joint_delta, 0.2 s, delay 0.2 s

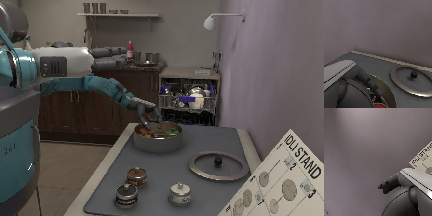R joints 60 52 0 139 -106 61 -57, 445 -158 408, 19 98 9, 98 -18 -10, 96, tips 15 -12 123, 21 106 124, 4 106 125. L joints 60 75 -52 133 -144 53 -64, 536 239 99, 38 -63 -67, -86 -52 0, 15, tips 15 -25 124, 15 -66 125, 7 -44 68. Torso joints 212. Camera 606 -710 456, -4 96 -29, 100 5 2

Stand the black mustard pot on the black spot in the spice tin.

R500500500500500500500500 L561389490510561569406498t500498500i500500500m499501504
